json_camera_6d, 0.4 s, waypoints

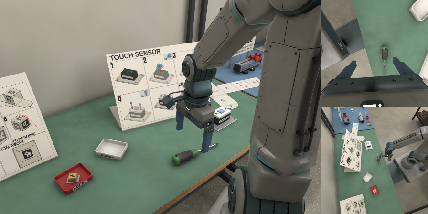R 93 88 764, -2 84 54, -53 -46 71, 110. Base. Camera 636, 2 -84 -54
{"arm": {"position": [0.093, 0.088, 0.764], "rotation": [-0.845, 0.273, -0.461, -0.535, -0.465, 0.706], "gripper": 0.110}, "base": [0.000, 0.000, 0.000]}

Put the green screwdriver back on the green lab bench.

{"done": true}
